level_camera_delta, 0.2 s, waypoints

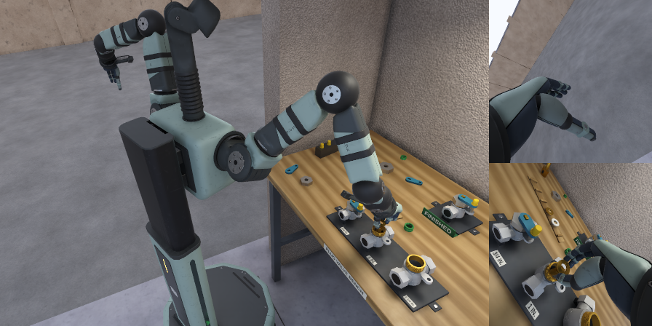R 353 704 651, 1 100 5, 79 -4 61, 22, tips 13 22 104, 20 58 105, 5 56 105, -8 36 46. L -583 491 1329, -2 100 2, 41 3 -91, 81, tips 13 10 103, 18 -89 104, 3 -89 105, -11 -90 102. Base. Camera 810, -4 58 81, 100 7 0

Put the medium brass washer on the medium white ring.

R498500499500500501485t501508498i499495499m500497499r500500500 L500500500500500500500 B500500500
